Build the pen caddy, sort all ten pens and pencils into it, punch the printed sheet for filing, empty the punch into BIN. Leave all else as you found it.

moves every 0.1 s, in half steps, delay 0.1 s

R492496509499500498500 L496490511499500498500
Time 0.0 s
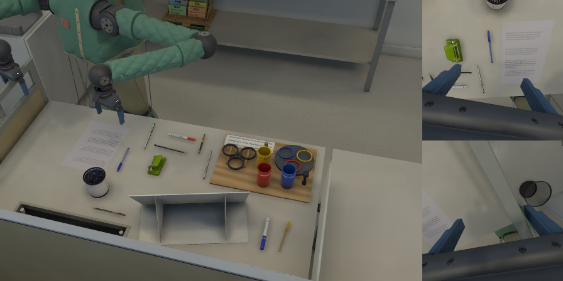C547 R274826642500600500415500553110e172785717 L388819586500600500415500553110e484785667

R495494507 L499490508
R501490502e508496491 L503490503e496476498
R503482500e509488490 L504484502e496468498
R501472502e506480492 L504474505e496456498
R498464504e505472493 L501464507e497446500
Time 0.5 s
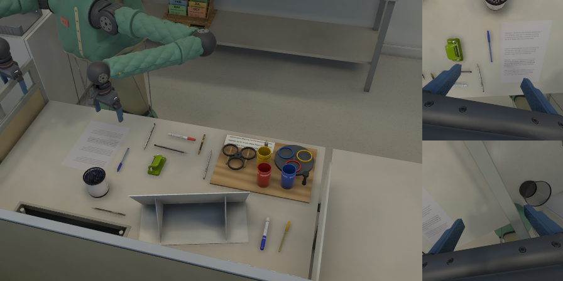C547 R273823642500600500415500553110e172784717 L388816586500600500415500553110e483783667

R498456504e505466493 L501456507e496438498
R498452504e506462492 L502450506e496432498
R500446503e508456491 L502444506e496426501
R500446503e508458491 L502446506e494428499
R500448503e508460491 L503450503e494432499
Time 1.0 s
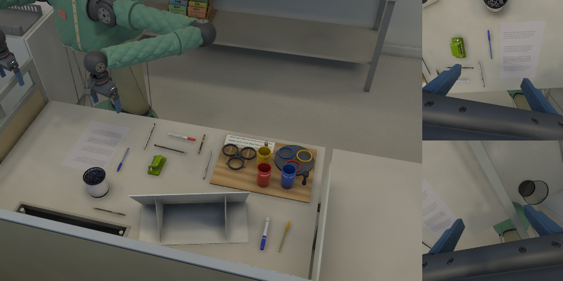C547 R273811642500600500415500553110e172772717 L388803587500600500415500553110e483771667

R500456503e506466492 L503458503e496438498
R500458503e506466492 L502458506e496440498
R500456503e506464492 L501454507e496438498
R498454504e506462492 L502452506e496436498
R498454504e506462492 L502454506e496434498
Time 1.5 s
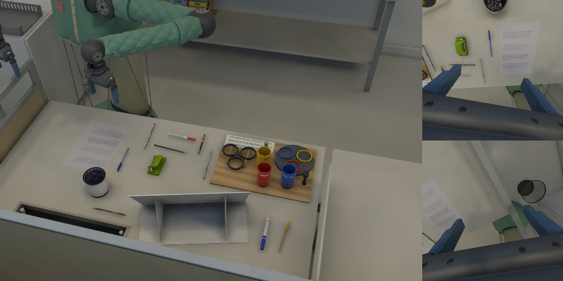C547 R273799642500600500415500553110e172761717 L388791587500600500415500553110e483759667

R500452503e506460492 L502452506e496432498
R500452503e508460491 L502452506e496434498
R500454503e508460491 L502452506e496434498
R500452503e506460492 L501452504e494430499
R498460504e506468492 L502460506e496438498
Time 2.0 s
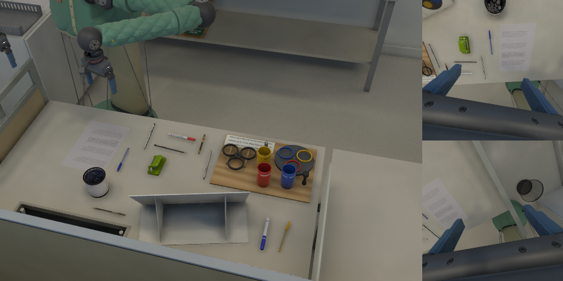C547 R273788642500600500415500553110e172748717 L388780587500600500415500553110e484747667

R498458504e506466492 L502458506e496440498
R500454503e508462491 L502454506e496434498
R500452503e508460491 L502452506e496432498
R500450503e508460491 L502450506e494430499
R498458504e508466491 L502458506e494438499
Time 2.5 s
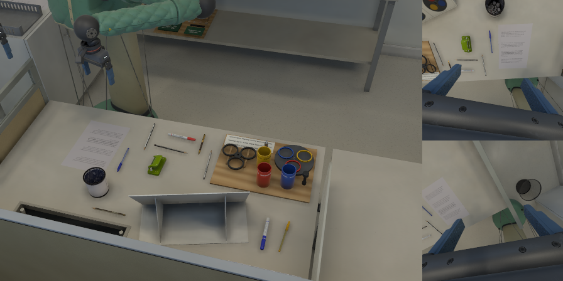C547 R273776642500600500415500553110e172737717 L388768587500600500415500553110e484736667

R498464504e508472491 L502464506e496442498
R500460503e508468491 L502458506e496436498
R500454503e508462491 L502454506e496432498
R499452506e508460491 L502452506e496432498
R499454506e508462491 L504454507e496432498
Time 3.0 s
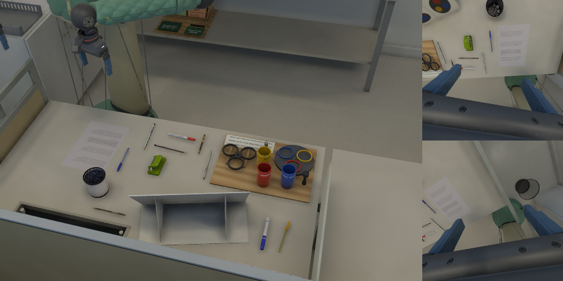C547 R273765642500600500415500553110e172726717 L388757587500600500415500553110e484725667

R500452503e508462491 L504452507e494430499
R500458503e508466491 L502456506e494434499
R498462504e508470491 L502464506e496438498
R498468504e508472491 L502468506e496444498
R500472503e508474491 L502472506e497448497
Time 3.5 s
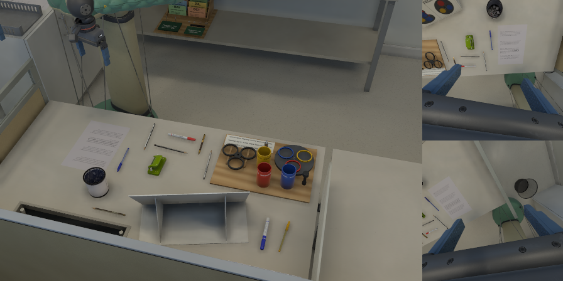C547 R273753642500600500415500553110e172715718 L388745587500600500415500553110e484714667

R500480503e508484491 L502480506
Re508496491 Le496464498
hold
hold
hold
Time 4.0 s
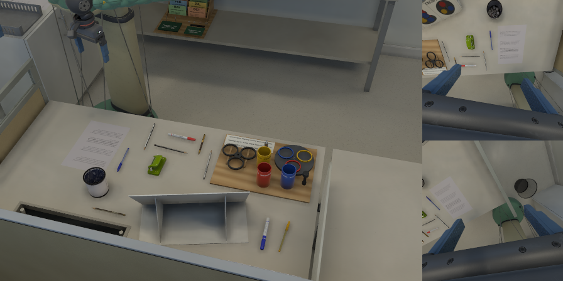C547 R273750642500600500415500553110e172710718 L388743587500600500415500553110e484710666

hold
hold
B500501501
L504496507 B500505502
B500509504
B499513506
